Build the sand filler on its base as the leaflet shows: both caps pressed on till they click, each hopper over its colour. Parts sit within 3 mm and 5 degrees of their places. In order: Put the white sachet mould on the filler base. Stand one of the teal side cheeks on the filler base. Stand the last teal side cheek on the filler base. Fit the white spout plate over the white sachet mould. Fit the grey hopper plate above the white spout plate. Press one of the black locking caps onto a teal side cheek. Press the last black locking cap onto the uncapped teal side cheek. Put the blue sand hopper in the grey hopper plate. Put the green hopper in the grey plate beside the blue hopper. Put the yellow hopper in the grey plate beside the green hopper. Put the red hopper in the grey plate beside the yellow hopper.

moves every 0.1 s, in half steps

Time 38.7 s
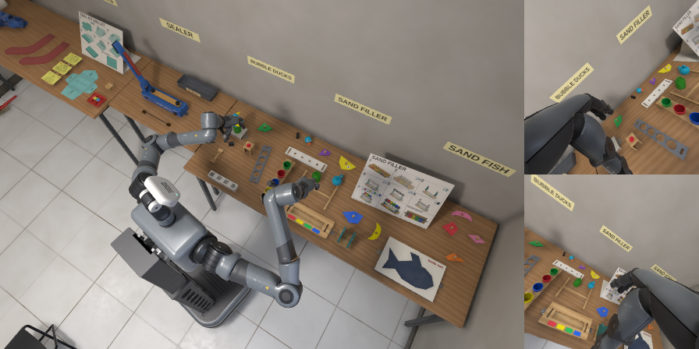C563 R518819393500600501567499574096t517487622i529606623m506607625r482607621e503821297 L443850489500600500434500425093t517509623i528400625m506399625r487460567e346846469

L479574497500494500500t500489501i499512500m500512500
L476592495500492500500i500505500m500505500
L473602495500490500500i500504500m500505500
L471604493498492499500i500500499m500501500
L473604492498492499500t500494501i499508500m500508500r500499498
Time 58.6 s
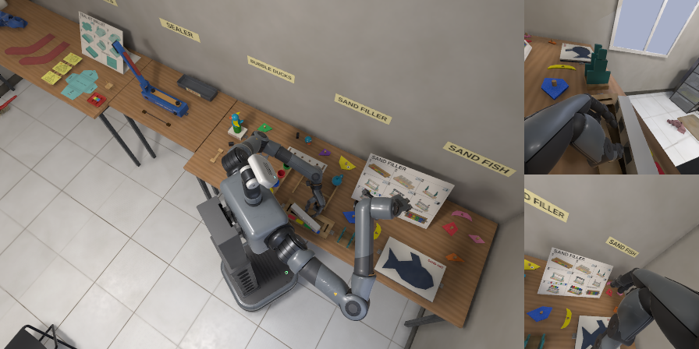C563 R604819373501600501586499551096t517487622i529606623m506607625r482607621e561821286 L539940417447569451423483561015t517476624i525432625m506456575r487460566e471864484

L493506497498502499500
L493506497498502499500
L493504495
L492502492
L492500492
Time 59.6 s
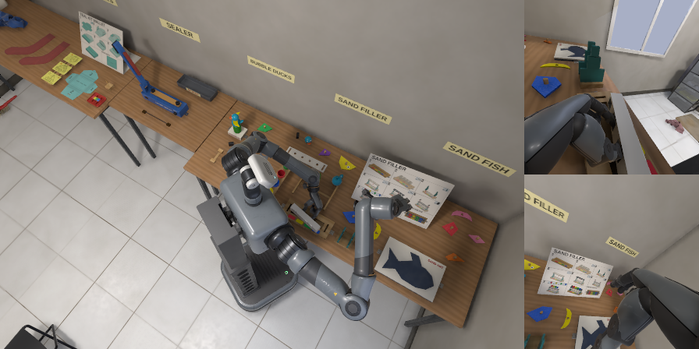C563 R604819373501600501586499551096t517487622i529606623m506607625r482607621e561821286 L535941414447569451423484562015t517476624i525432625m506456575r487460566e470865484

L497504497
L497504497
Li500499500
L499500502
L501500503
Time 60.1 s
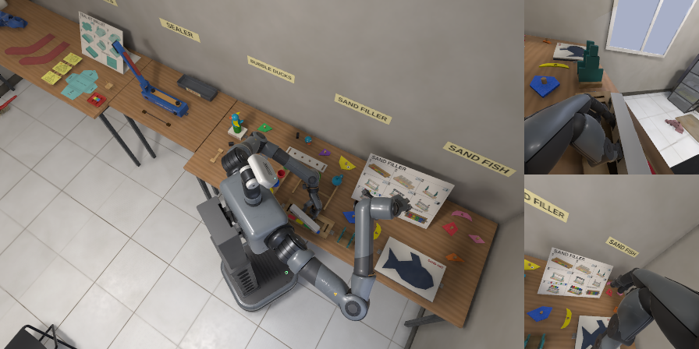C563 R604819373501600501586499551096t517487622i529606623m506607625r482607621e560821286 L535942413447569451423485562015t517476624i525432625m506456575r487460566e470865484

hold
hold
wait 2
Lt500495500i500504500
hold
Lt500495500i500505500
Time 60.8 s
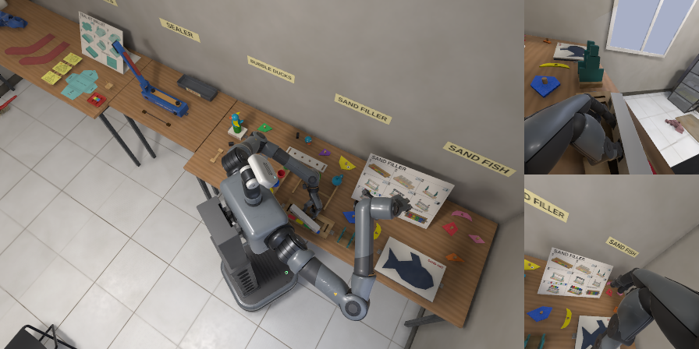C563 R604819373501600501586499551096t517487622i529606623m506607625r482607621e561821286 L535942413447569451423485562011t517473624i525434625m506456575r487460566e470865484

Lt500495500i500500501
Lt500499500i500501500
Lt500490497i499510497m500500499r500500499
Lt501480493i498521492m500500497r500500497
Lt501478492i498522491
Lt502479492i498522491m500500497r500500497
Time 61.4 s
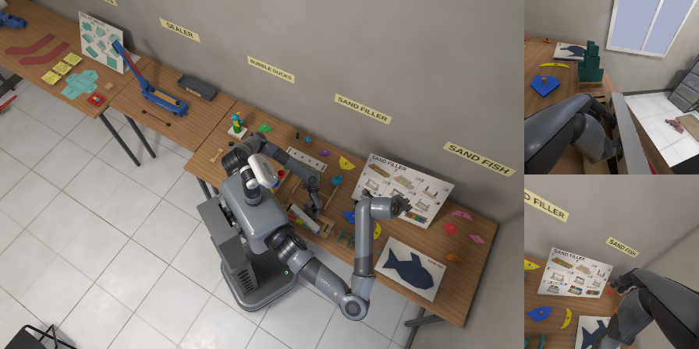C563 R604819373501600501586499551096t517487622i529606623m506607625r482607621e561821286 L535941413446569451423484562007t517469623i525436625m506456572r487460564e470865484

Lt503477491i498525489m500500497r500500497
Lt503474490i498527488m500500497r500500497
Lm500500497r500500497
Lm500500497r500500497
L500496500m500500497
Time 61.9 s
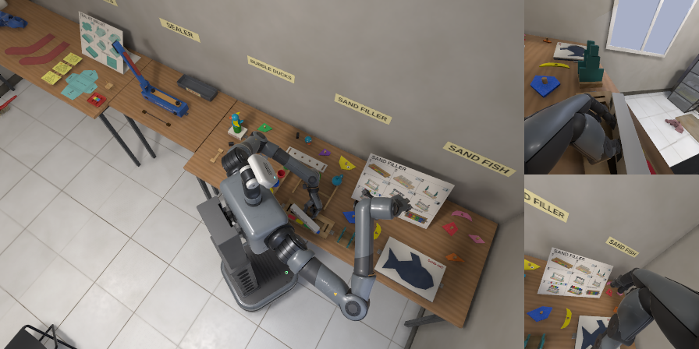C563 R604819373501600501586499551096t517487622i529606623m506607625r482607621e560821286 L535941413446569451423484562007t516469623i525436625m506456567r487460559e470865484

L500488500
L500478500m500500497r500499499
L500466500
L498460499502500496500
L498464499508500492500t508481494i498521492m500499499r500499499
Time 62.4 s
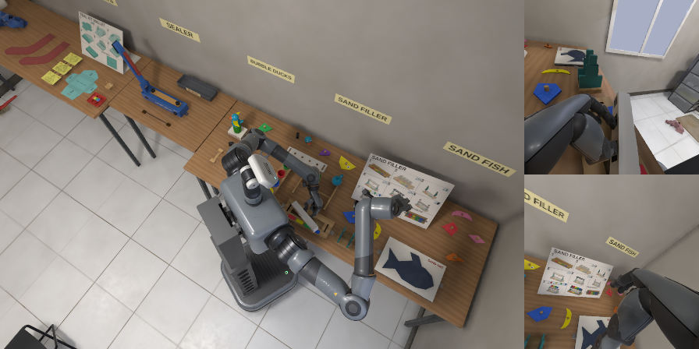C563 R604819373501600501586499551096t517487622i529606623m506607625r482607621e561821286 L535934413448571452423485561006t512468622i525437625m506456564r487459558e468862487

L498476499514498489500t509486496i499516494
L499488497520498485500t509483495i498519493r500499499
L497494497524496480500t507479493i498522491
L497498497527496479500t506476491i498524489
L495498496528496477500t506473490i498526488
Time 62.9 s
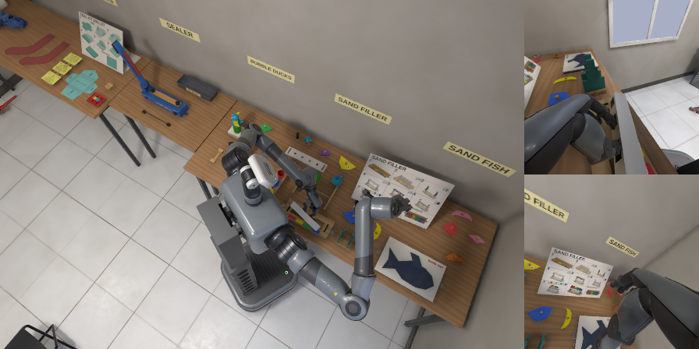C563 R604819373501600501586499551096t517487622i529606623m506607625r482607621e561821286 L535932413463587467418486556007t516470623i525437624m506455563r486457557e464857491

L496498494528496477500
L497498497528496477500
L497500497528496477500
L498500495528496475500
L498500495528496475500
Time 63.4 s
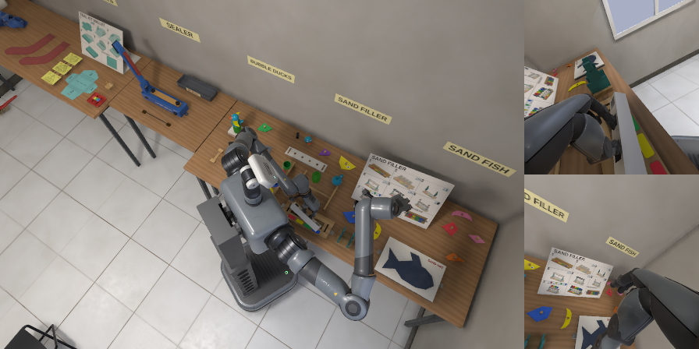C563 R604819373501600501586499551096t517487622i529606623m506607625r482607621e561821286 L535932413484598490413491549007t515470623i525437624m506455563r486457557e457862489

L499500497528496477500
L499500497528496477500
L500500496528496475500
L500502496530496476500e485530474
L497502497529496478500
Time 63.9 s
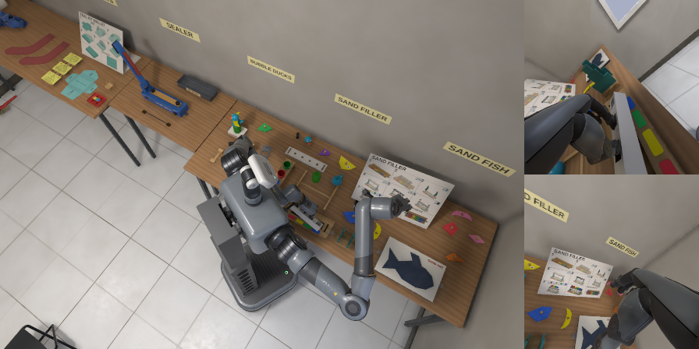C563 R604819373501600501586499551096t517487622i529606623m506607625r482607621e561821286 L536932413505599516410497544007t515470623i525437624m506455563r486457557e451870482

L500502496528496477500
L499502497528496475500
L499502497528496475500t508473490i498526488
L497504497529494478500
L500504496528494477500e503520473
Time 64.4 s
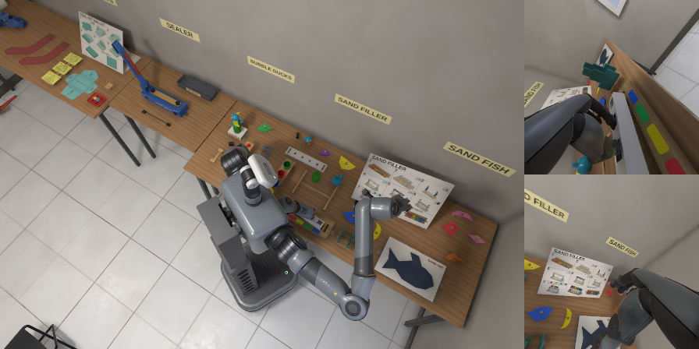C563 R604819373501600501586499551096t517487622i529606623m506607625r482607621e561821286 L536932413522589539409505540007t516470623i525437624m506455563r486457557e448878474

L500504496528496477500
L501502498526498481500
L499502497520498485500
L499502497512498488500
L500500500507498494500
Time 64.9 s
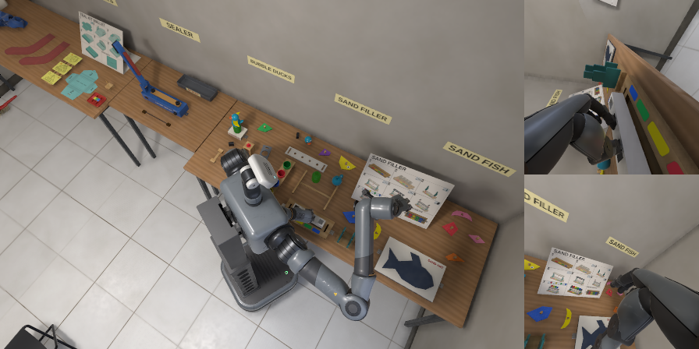C563 R604819373501600501586499551096t517487622i529606623m506607625r482607621e560821286 L536932412535574557409513539007t517470623i525437624m506455563r486457557e449881469

L500500500
L500500500503500499500
hold
hold
hold
L498504499497498501500
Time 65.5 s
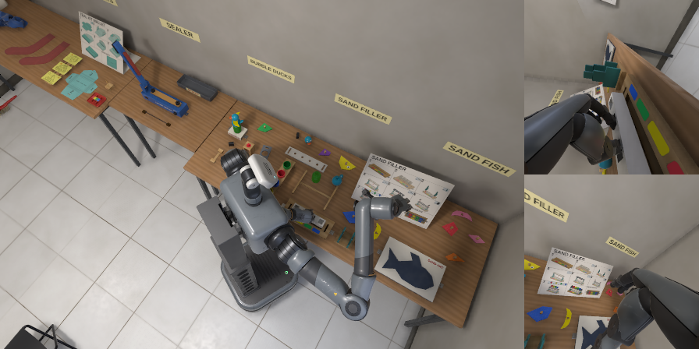C563 R604819373501600501586499551096t517487622i529606623m506607625r482607621e560821286 L536932412535573558409513539007t517470623i525437624m506455563r486457557e449882468

L496508498
L496510498497498501500
L498510499498498499500
L498510499
L498510499
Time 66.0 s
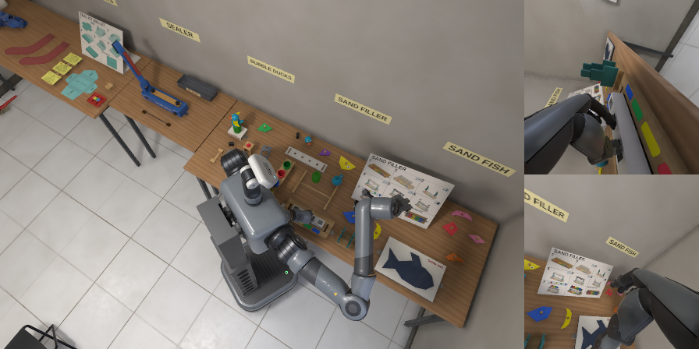C563 R604819373501600501586499551096t517487622i529606623m506607625r482607621e560821286 L536935412534574558408514537007t517470623i525437624m506455563r486457557e449882467

L500510500
L500508500
L500508500
L500510500
L500512500
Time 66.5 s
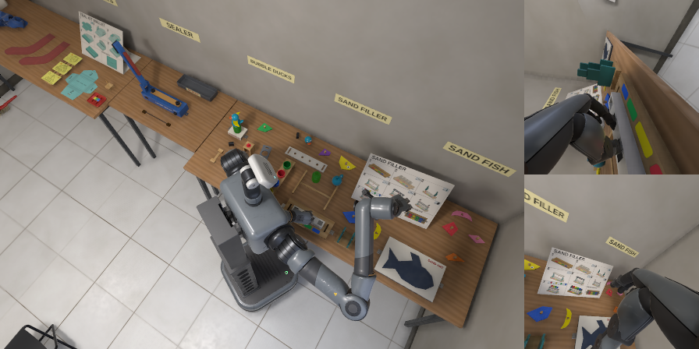C563 R604819373501600501586499551096t517487622i529606623m506607625r482607621e560821286 L536938412534574558408514537008t517470623i525437624m506455563r486457557e449883467

L500510500
L500508500
L499508502
L500500500
hold
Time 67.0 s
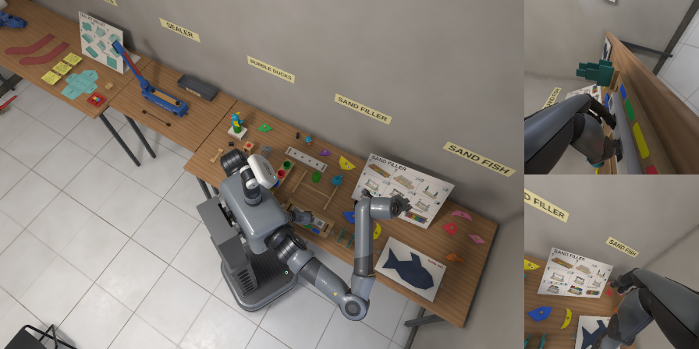C563 R604819373501600501586499551096t517487622i529606623m506607625r482607621e560821286 L536939412535574558408514537007t517470623i525437624m506455563r486457557e449883466

hold
L499500502
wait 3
Rr500499500
Rr502482501
Rr504452490
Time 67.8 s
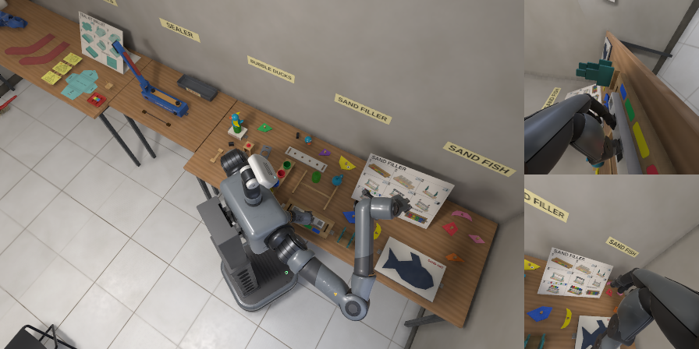C563 R604819373501600501586499551096t517487622i529606623m506607625r483594622e560821286 L536939412534574558408514537007t517470623i525437624m506455563r486457557e449883466

Rr505439462
Rr503458451
Rr501484464
Rr500497481
Rr500500492
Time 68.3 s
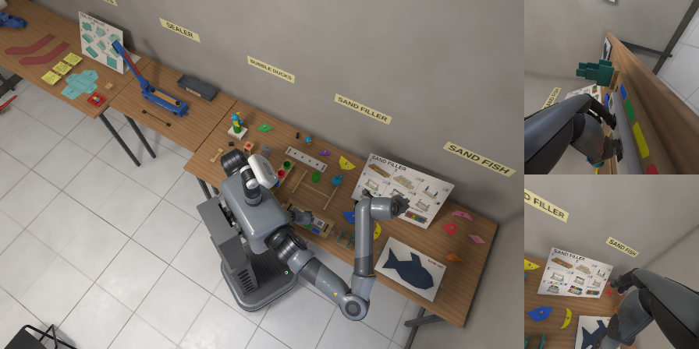C563 R604819373501600501586499551096t517487622i529606623m506607625r487540570e560821286 L536939412534574558408514537007t517470623i525437624m506455563r486457557e449883466

Rt500502501i500498501m500498500r500500495 Lt505478492i498521491
R497512503500492500500t500507502i499493501m500492500 Lt502491498i499508498
R491526505500480500500t500511502i499489501m500488500 L499498502t500501500i500499500
R484548506500466500500t500510501i499488500m500488500 Lt500501500i500499500
R479566508499454502500t500512500i499489500m500488500 Lt500502500i500499500
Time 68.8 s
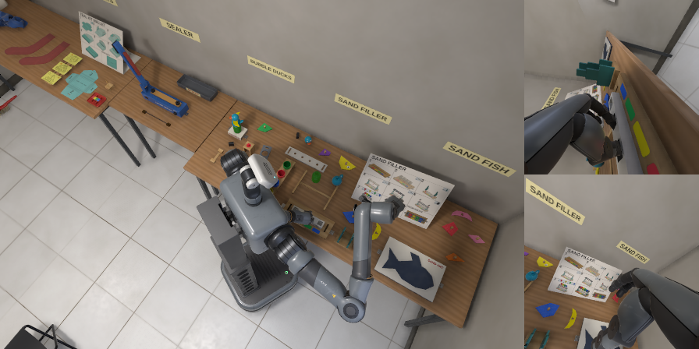C563 R601827374500600501575499566077t517499624i528592625m506594625r487540567e559826285 L536939412534574558408514537011t517472623i525435625m506455563r486457557e449883466

R476578509497446501500t500510500i499488500m500488500 Lt500502500i500499500
R475582513497442501500t500510500i499488500m500488500 L502498501t500503500i500497500
R474586515499440502500t500511500i499489500m500488500 L502484501
R472586514499438502500t500510500i500495500m500495500 L502466501i500497500
R473586512499438502500t500508500i500496500m500495500 L502438505497498501500t500502500m500500501r500500501
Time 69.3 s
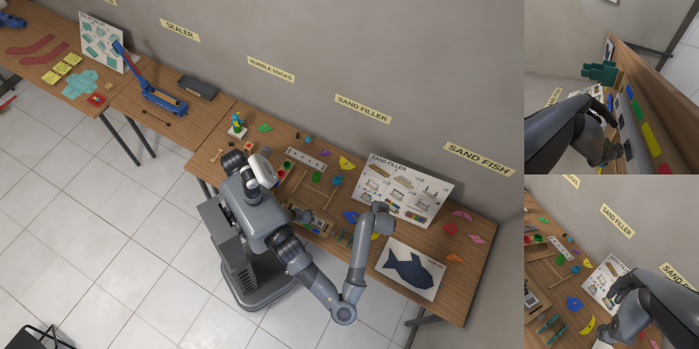C563 R594849378500600499529502596046t517515624i526577625m506578625r487540567e553843284 L536933412534574557408514537015t517475623i525431625m506455563r486457557e448882467

R473586512498440499500t500507499i500494499m500495499r500500499 L504416515496494500500i500501500m500501505r500501505
R472586514498440499500t500499500i500498500m500498500r500500501 L514414539492484503500i500501500m500502507r500503506e496488518
R472586514498438499500t500503500i500498500m500498500r500500501 L524426565487472505500m500501508r500502507e500488520
R474586515498438499500t500499500i500502500m500501500 L534450587481464505500i500499500m500500506r500501505e497488516
R474586515497440501500t500501500i500501500 L537472599479458504500m500499504e494490513
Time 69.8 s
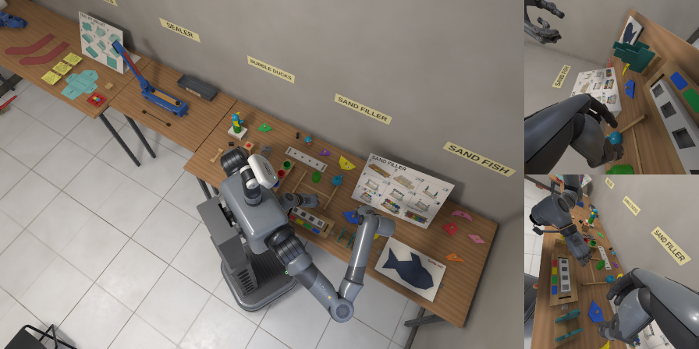C563 R587873381501600497472504596039t517519624i526574624m506575624r487540567e551851287 L541915428519583553402514514016t517476623i525432625m506457573r487460565e447879472

R472584514500440500500m500501500 L536484606479456504500r500500502e495492511
R472584514500440500500 L532486606477456503500m500500502e498494510
R472584514498438499500 L527488608477456503500m500500501
R472584514498440499500 L521488612476456500500
R475578511499446497500 L512488612477456497500
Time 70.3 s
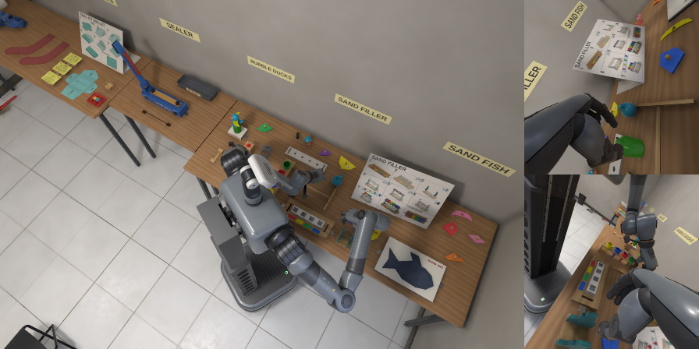C563 R580894384503600496429505570040t517519624i526575625m506575624r487540567e555857295 L547913454499592538404510474016t517476623i526431625m506456575r487460567e446877474

R478570510501456498500 L504488611478456495500
R487550505500474500500 L495488611477456492500e482488512
R496530500500490500500 L488488613478456490500
R498516499 L484490611478456490500
R498508499 L480490609481458489500
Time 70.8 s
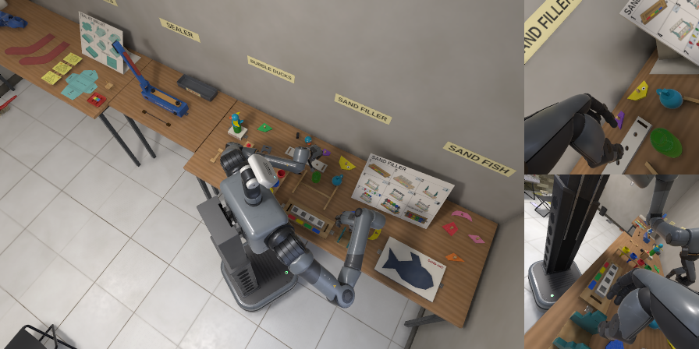C563 R578906386505600497415505553040t517519624i526575625m506575624r487540567e555861300 L545910487495599512426505433016t517476623i526431625m506456575r487460567e440875477

R500502500 L478490604483460490500
L479490593483464490500
L485494568487474494500
L491496540493484497500e499494506
L496496518499492497500
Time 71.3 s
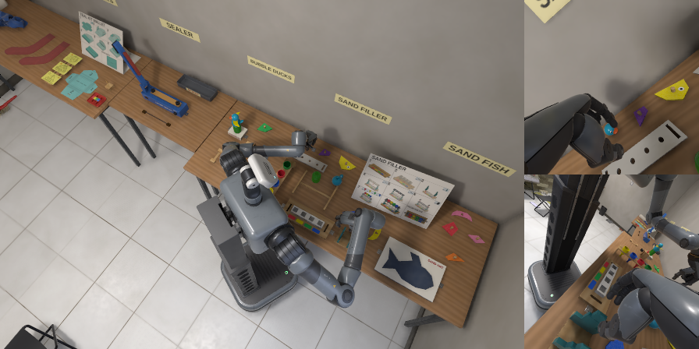C563 R578907386505600497416505553040t517519624i526575625m506575624r487540567e555861300 L541909505500600499445499416016t517476623i526431625m506456575r487460567e437874477

L499498506
L499500502500498500500
L500500500
hold
hold
R502510496503500503500t500503500i500498500m500498500
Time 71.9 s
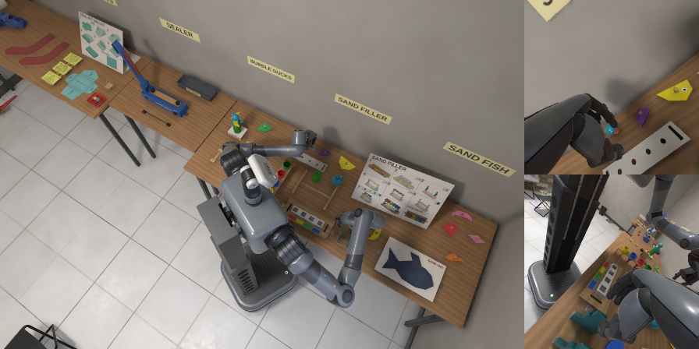C563 R578907386505600497416505553040t517519624i526575625m506575624r487540567e555861300 L541909506500600499446500416016t517476623i526431625m506456575r487460567e437874477

R502520495506500507500t500505500i500495500m500495500
R501534494508500508500t500505500
R502546495508500506500t500505500i500495500m500495500
R499554497t500504500i500495500m500495500
R498552499t500504500i500495500m500495500
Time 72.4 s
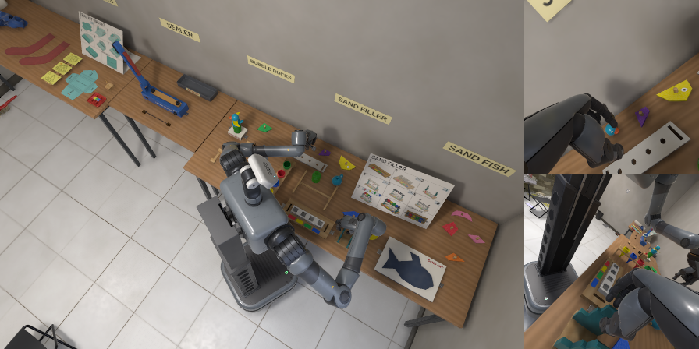C563 R578917385499600503415498553026t517526624i525568625m506568624r487540567e552864300 L541909506500600500446500416016t517476623i526431625m506456575r487460567e437874477

R499542502t500504500i500495500m500495500
R499530502t500504500i500495500m500495500
R500514500t500505500i500495500m500495500
R501504498t500505500i500495500m500495500
Rt500505500i500495500m500495500
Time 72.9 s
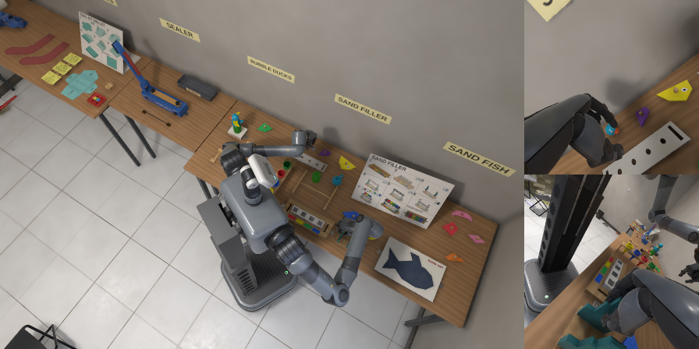C563 R578923385499600503415498553012t517532624i525560625m506560624r487540567e551866301 L541909506500600500446500416016t517476623i526431625m506456575r487460567e437874477

Rt500505500i500495500m500495500
Rt499505500i500495500m500495500
Rt500501500i499494500m500499500
Rt502517494i499492497m500493496r500500498
Rt505534483i499485492m500485491r500500497
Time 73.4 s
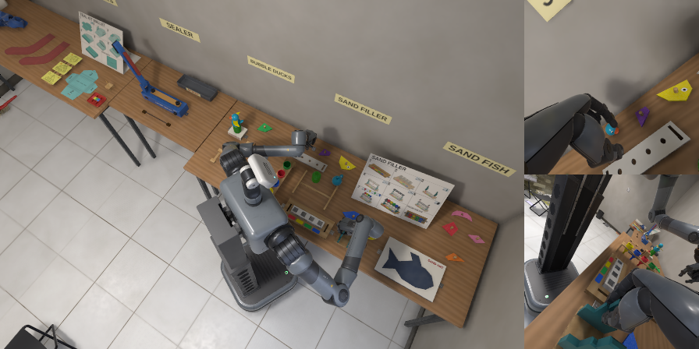C563 R578923385500600503415498553004t517535624i524555625m506556625r487540567e551866301 L541909506500600500446500416016t517476623i526431625m506456575r487460567e437874477

Rt507545472i498478487m500480487r500500497
Rt507542474m500480488r500500497
Ri498476488m500479488r500500497
Rt507541475r500500497
R500496500r500500497
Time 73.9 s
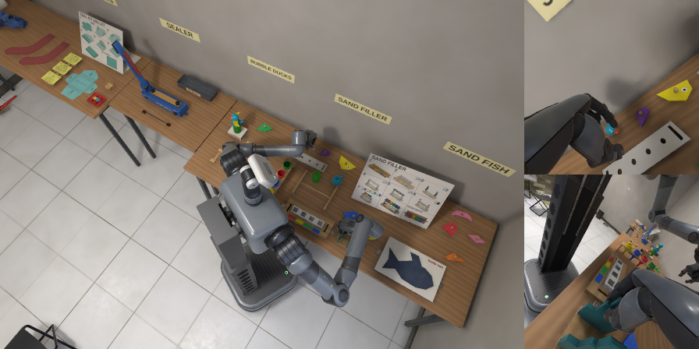C563 R578923385499600503415498553001t517538623i524556625m506556624r487540562e551866301 L541909506500600500446500416016t517476623i526431625m506456575r487460567e437874477

R500484500
R500466500m500479487r500501497
R499440502
R496420505
R482412512r500501498
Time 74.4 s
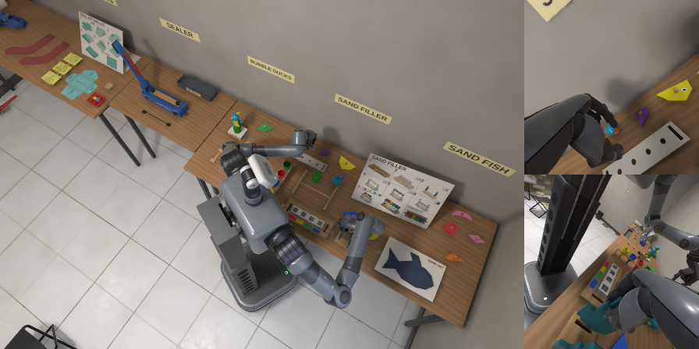C563 R577911385500600503415498553001t517538623i524556625m506556624r487541558e553863299 L541909506500600500446500416016t517476623i526431625m506456575r487460567e437874477

R465414524
R444432537497498501500
R429454547
R420476552498498499500
R417490555
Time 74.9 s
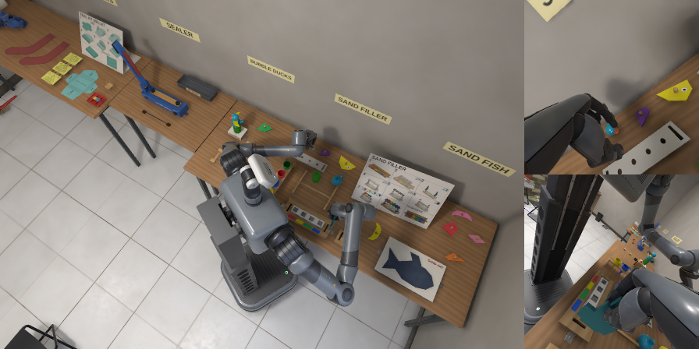C563 R562896395500600501415500552001t517538623i524556625m506556624r486542556e555862302 L541909506500600500446500416016t517476623i526431625m506456575r487460567e437874477

R414496556498500499500
R414498556
R414498556e496530549
R414498556500498500500e495530555
R414496556498498499500e498526560
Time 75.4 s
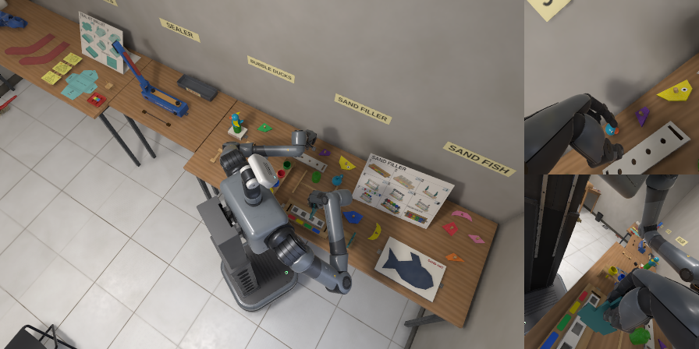C563 R538896410501600499414501551001t517538623i524556625m506556624r486542556e556869315 L541909506500600500446500416016t517476623i526431625m506456575r487460567e437874477

R415498554
R415508554
R418520553500500500500
R430542545
R443564536500500500500
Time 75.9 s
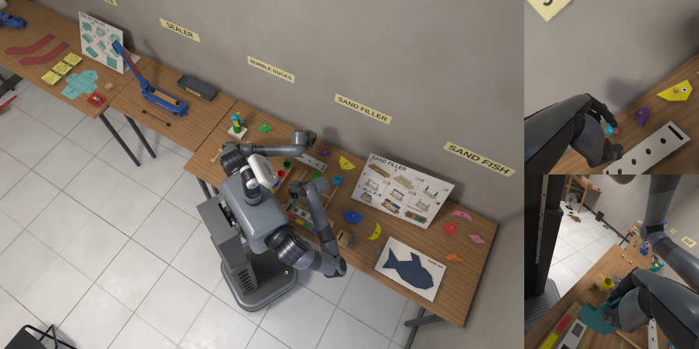C563 R516900424502600498414503551001t517538623i524556625m506556624r486542556e553875331 L540909506500600500446500416016t517476623i526431625m506456575r487460567e437874477

R464576521
R483574510
R495554502
R499532497
R501516498
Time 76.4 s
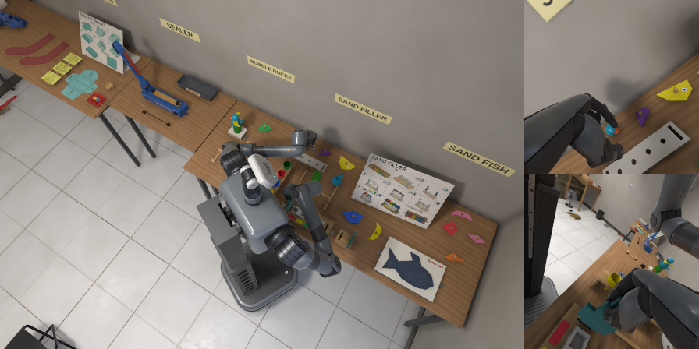C563 R511916427502600498414503551001t517538623i524556625m506556624r486542556e549879332 L541909506500600500446500416016t517476623i526431625m506456575r487460567e437874477

R500508500
Rt508541475i498475487r500501500
hold
hold
R501500498
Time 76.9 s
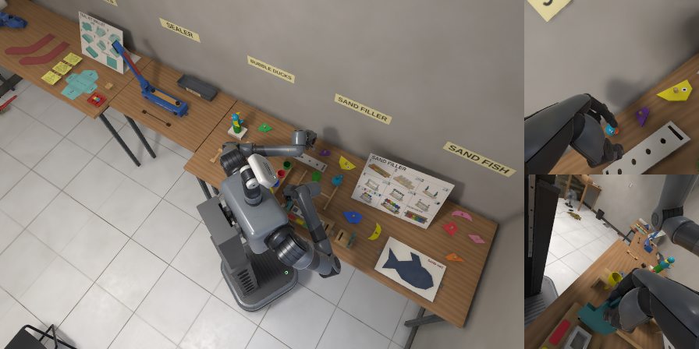C563 R511917427502600498414502551001t517538623i524556625m506556624r486543556e548879332 L541909506500600500446500416016t517476623i526431625m506456575r487460567e437874477

R502502496504498502500
R500504496505498502500
R498506495507498505500
R498506495507498505500
R500506496507500505500
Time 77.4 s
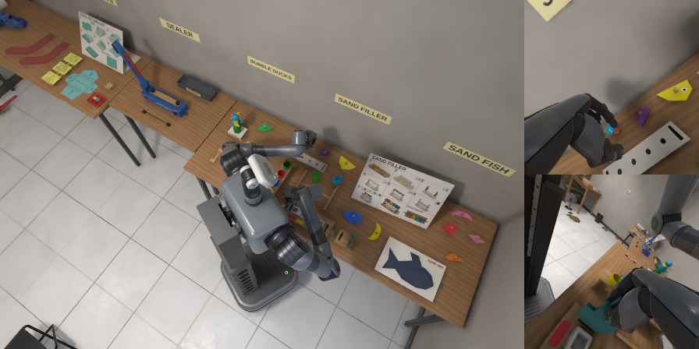C563 R511919426498600503413497550001t517538623i524556625m506556624r486543556e548879329 L541909506500600500446500416016t517476623i526431625m506456575r487460567e437874477

R499508497e490506489
R498510499e491506496
R500510500e496504500
R500510500
R500510500
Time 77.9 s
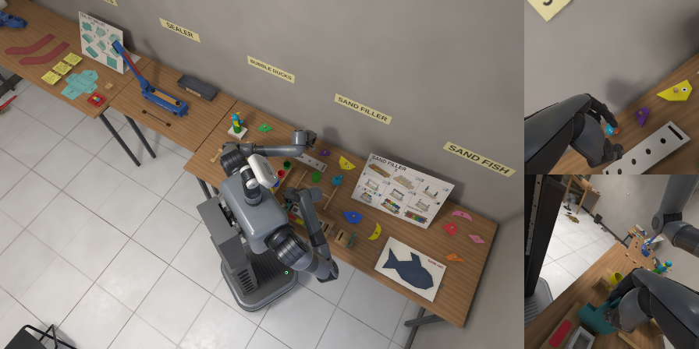C563 R511921426497600504413496550001t517538623i524556625m506556624r486543556e546880327 L541909506500600499446500416016t517476623i526431625m506456575r487460567e437874477

R500510500
R498510499
R498510499
R500510500
R500510500
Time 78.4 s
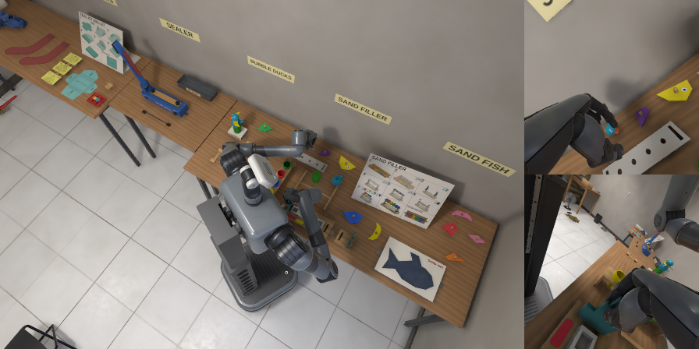C563 R511924426497600504413496550001t517538623i524556625m506556624r486543556e545881327 L541909506500600500446500416016t517476623i526431625m506456575r487460567e437874477

R501508498
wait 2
R500504500
hold
Rt504522491i499486495m500489495
R503502499t501500500i500499500m500499500
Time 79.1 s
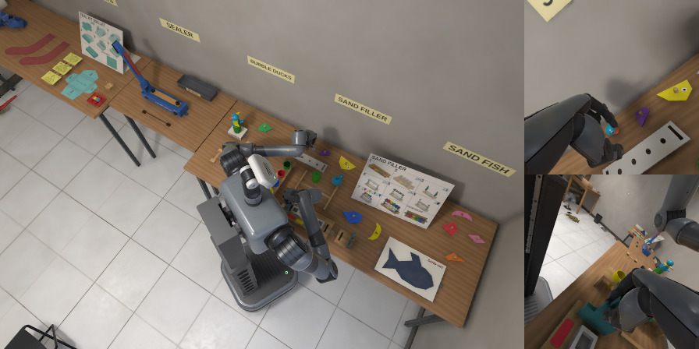C563 R511924426497600504413495550002t517538623i524557625m506556624r486543556e545881327 L540909506500600500446500416016t517476623i526431625m506456575r487460567e437874477

R503500499t500499500i500501500m500501500
Rt500499500i500502500m500502500
R500500500t500499499i500502499m500502499
Rt500498499i500502499m500502499
R500492500t499492500i501508500m500508500r500498504
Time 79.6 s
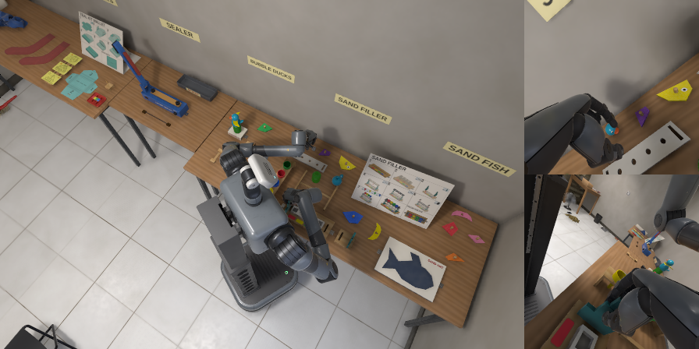C563 R511924426497600504413496550009t517534623i525560624m506559624r486543556e545881327 L541909506500600500446500416016t517476623i526431625m506456575r487460567e437874477

R500478500t499487500i501513500m500513500r500497506
R500454500t500486501i501514501m500514501r500498507
R500428500i501509500r500499506
R503410499
R505402498t500498500r500500502
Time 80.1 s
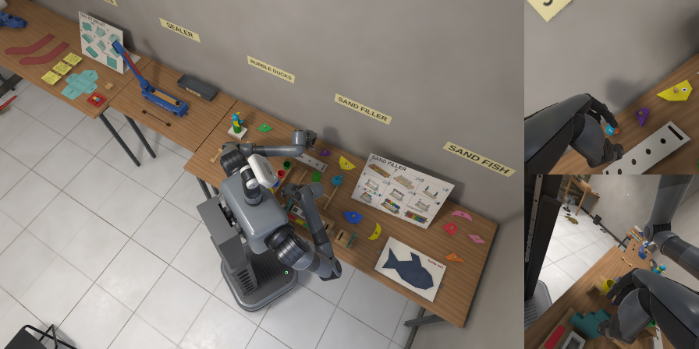C563 R511907426497600504413496550039t517519624i526575625m506574625r487540566e549878328 L541909506500600500446500416016t517476623i526431625m506456575r487460567e437874477

R517404492r500500501e523482512
R532410481e525480502
R551430468499500497500e525476483
R570458455497500497500e521476461
R582486449496500498500
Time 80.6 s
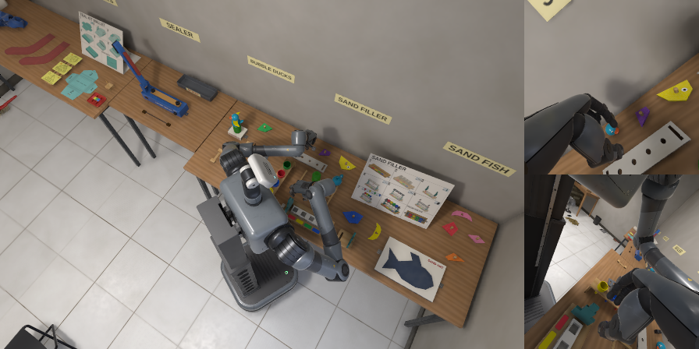C563 R524889418499600504413497550040t517519624i526575625m506575625r487540566e555872325 L540909506500600499446500416016t517476623i526431625m506456575r487460567e437874477

R585506446496500498500
R587518447497502497500
R587522447495502496500
R584522448
R584522448497500497500
